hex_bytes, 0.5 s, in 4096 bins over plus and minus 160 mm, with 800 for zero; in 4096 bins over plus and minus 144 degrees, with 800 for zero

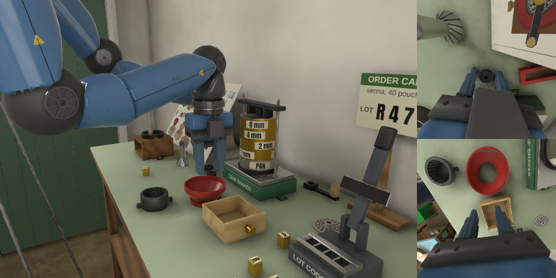R -1 238 628, 0 100 -1, 92 0 38, 38. L -5 347 916, -1 100 0, 97 1 24, 44. Base. Camera 361, 0 27 96, 100 2 0

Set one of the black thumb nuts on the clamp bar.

8008008008008008009798017FB808800800800F63800800800
